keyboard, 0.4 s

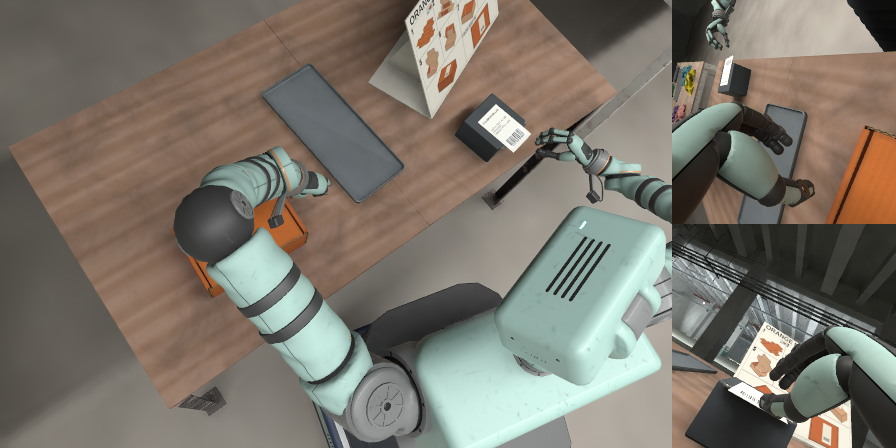R 616 1073 613, -80 54 28, -40 -81 43, 15, tips 13 23 105, 18 50 106, 4 51 105. L 51 1008 434, -20 96 19, -96 -15 -25, 40, tips 13 -13 104, 17 -66 106, 3 -66 105. Base. Camera 1179, 11 93 34, 99 -12 0

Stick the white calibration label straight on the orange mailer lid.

R> a23 f22 w18 i3 q8 j7 x15 thumb 0 6 0 index 0 -5 0 middle 0 -6 0 L> x1
